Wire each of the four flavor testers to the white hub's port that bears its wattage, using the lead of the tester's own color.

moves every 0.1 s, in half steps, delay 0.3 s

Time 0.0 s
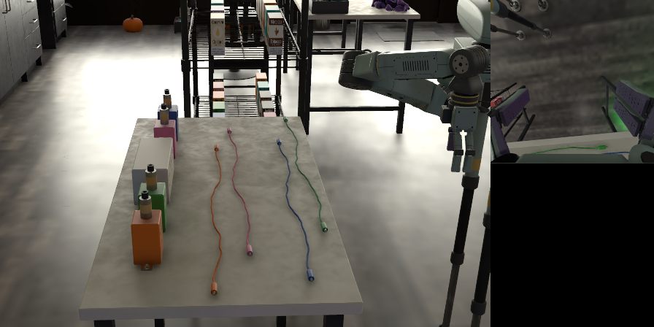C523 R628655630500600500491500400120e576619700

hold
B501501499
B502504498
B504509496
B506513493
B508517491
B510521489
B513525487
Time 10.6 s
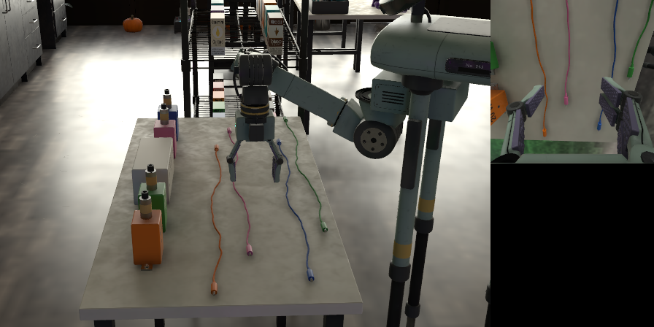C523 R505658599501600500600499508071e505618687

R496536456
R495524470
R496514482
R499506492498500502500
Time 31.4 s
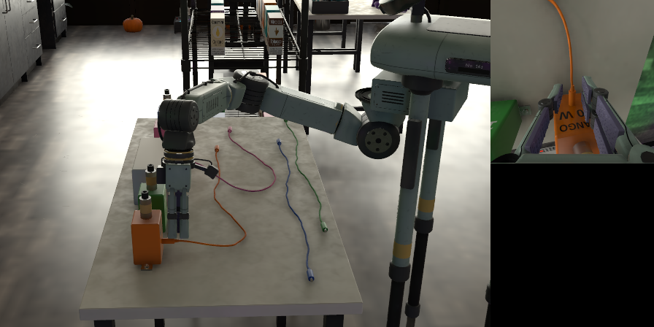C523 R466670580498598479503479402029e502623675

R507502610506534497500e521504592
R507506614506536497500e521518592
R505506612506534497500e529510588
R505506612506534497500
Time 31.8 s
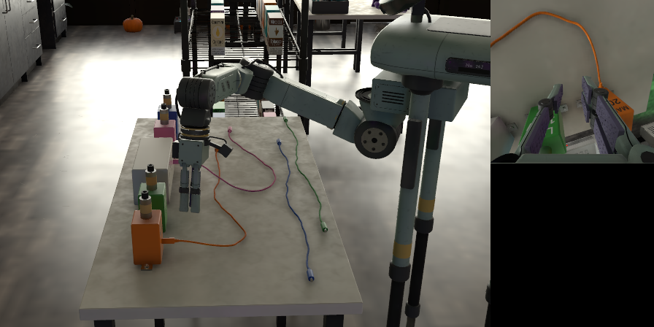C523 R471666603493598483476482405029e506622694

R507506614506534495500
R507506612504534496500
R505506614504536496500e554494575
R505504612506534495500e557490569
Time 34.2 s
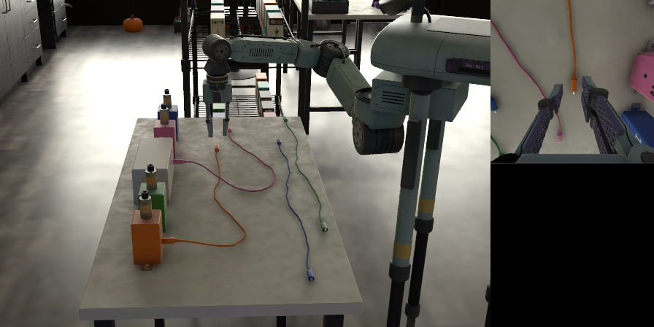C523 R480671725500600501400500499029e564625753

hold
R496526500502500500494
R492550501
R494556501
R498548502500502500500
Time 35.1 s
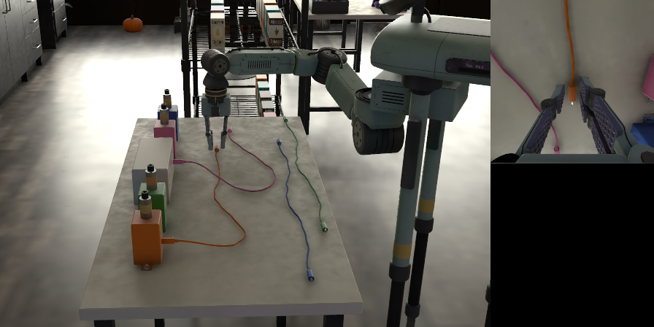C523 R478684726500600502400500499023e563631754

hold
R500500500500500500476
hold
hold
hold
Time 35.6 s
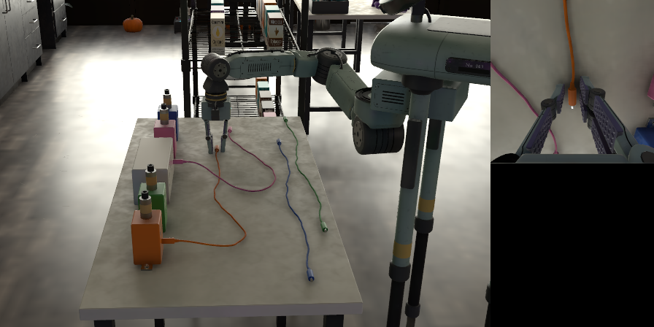C523 R478685726500600502400500499023e563631754

hold
hold
hold
hold
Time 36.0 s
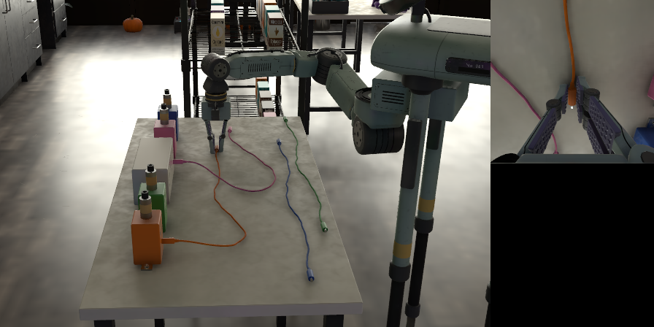C523 R478685726500600502400500499012e563631754

hold
hold
hold
R500484500500494500500
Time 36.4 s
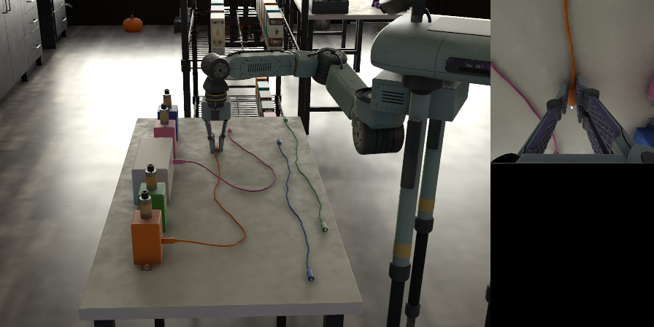C523 R478685726500600502400500499011e563631754

R500466500500488500500
R500454500500478500500
R500450498500468500500
R499448492500462498500
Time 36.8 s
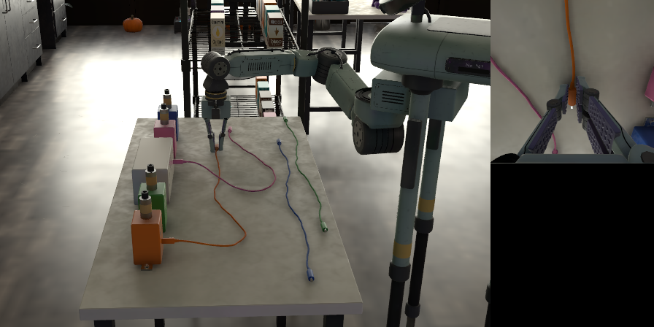C523 R478680726500600502400500493011e563630754

R496452484500462498500e487478489
R495460472500462500500
R494470458500462500500
R493484450500462500500
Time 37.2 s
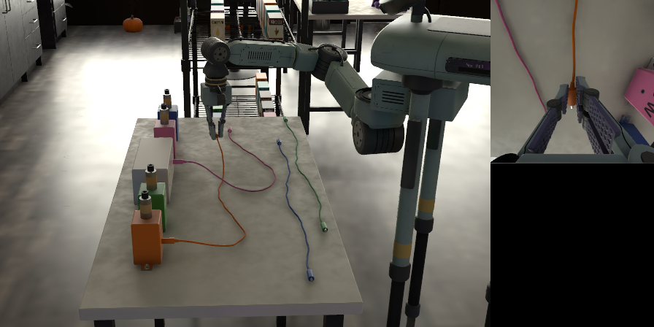C523 R478671724500600502405500470011e562627753

R491494449500462500500
R491498449500462500500
R493500446500462500500
R493500448500464500500e473496487
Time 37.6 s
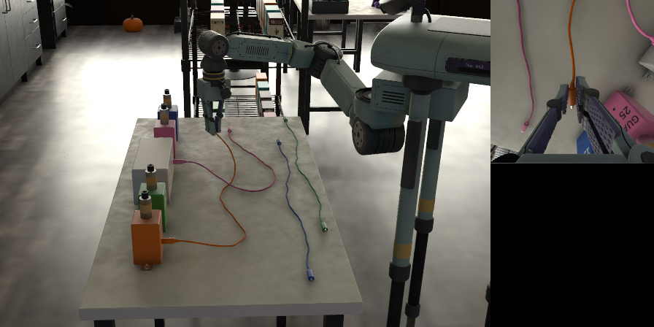C523 R476666713499600502420500441011e557626751

R493500446500462500500
R493500446500462500500
R491500447498462500500
R491500447498462498500
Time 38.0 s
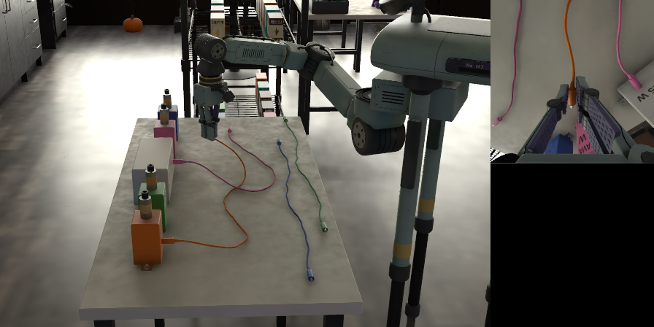C523 R475666701498600502439501421011e551626748

R493500446500462498500
R493502446500462500500
R491502447500462500500e468500479
R489506449500462500500
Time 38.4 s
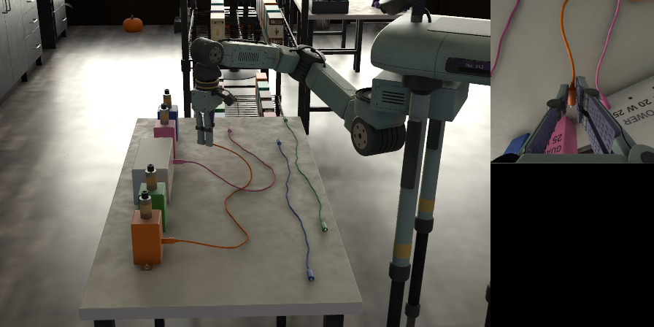C523 R473666690499600501464501407011e543628744

R489512451500462500500
R486520455498464500500
R482528460498466500500
R479538468500478502500
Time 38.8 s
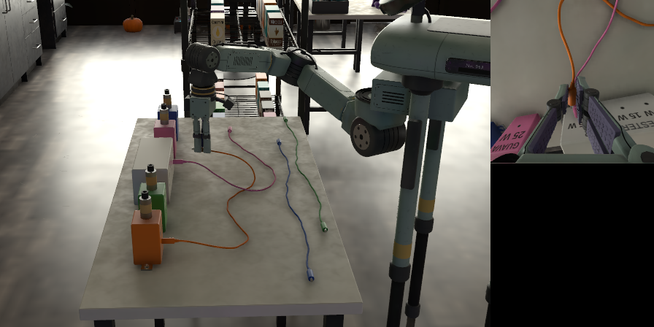C523 R471668679499600501492501400011e535629740

R477542474e476514484
R478530484500498500500
R479512494
R488502499
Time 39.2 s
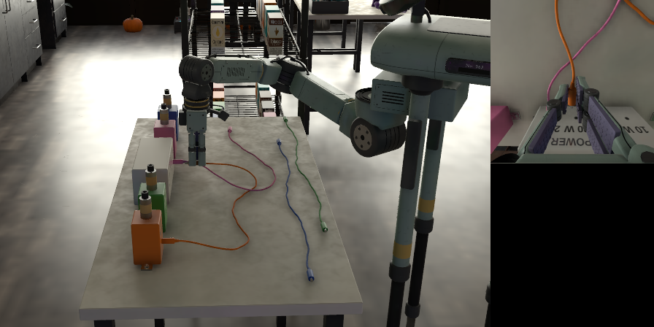C523 R466676672498600501505501400011e529633736

hold
hold
hold
R488498499500498500500
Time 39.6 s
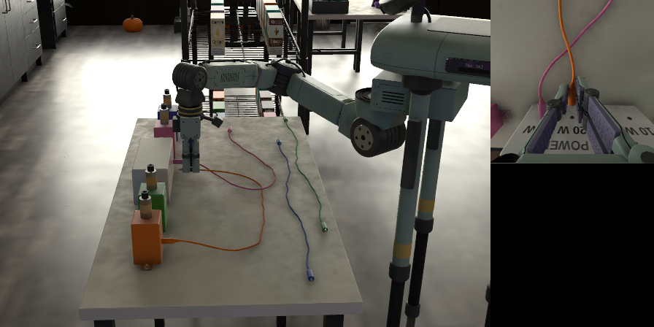C523 R464677672498600500506500400011e527634735

R478496498498496500500
R478498498
R482500500
R484500500500500502500
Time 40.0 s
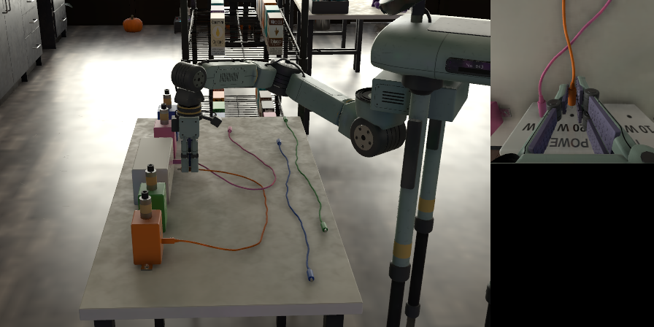C523 R461676672498600500507500400011e526634733

R484500500
R482500500500500504500
R478500500
R480500500
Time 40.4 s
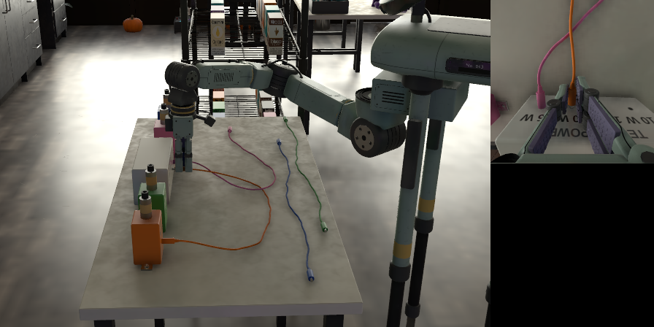C523 R458676672499600500508500400011e524634732

hold
R496500500
R502500502500500502500
R504500502
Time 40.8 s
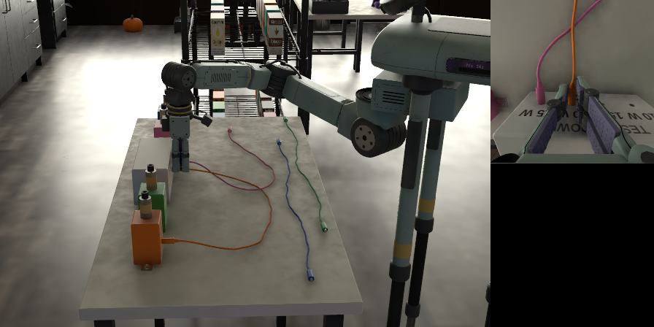C523 R457676672498600500508500400011e523634731

hold
hold
R504498500500500498518
hold
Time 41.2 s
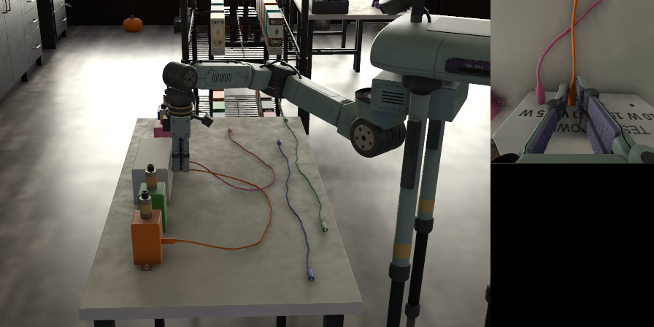C523 R457677672497600500508500400011e524635731

hold
R500500500
hold
hold
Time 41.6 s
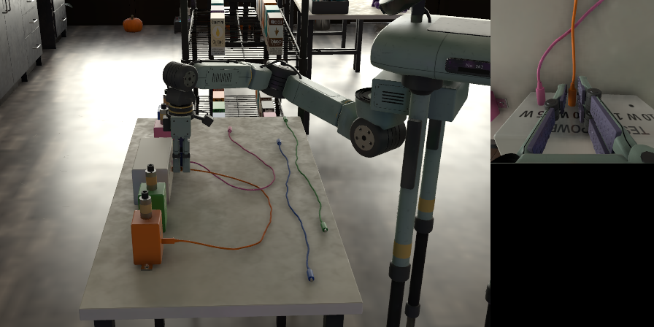C523 R457676672498600500508500400027e524634731

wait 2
R514482501e511482505
R528460503500502500500
R540446516500514502500
R543448530500528500500
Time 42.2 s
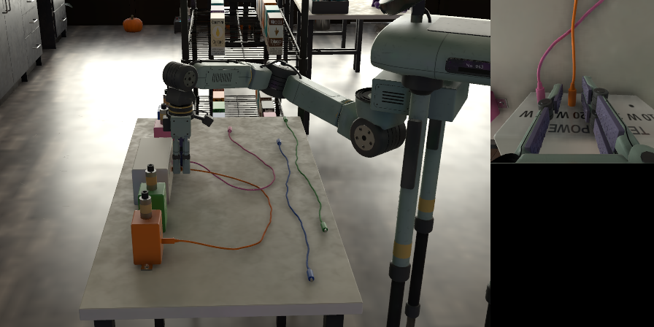C523 R457676672498600500508500400029e524633732

R537468551500534500500
R527490568500536498500
R520502578500538498500e552494537
R518506579500540498500
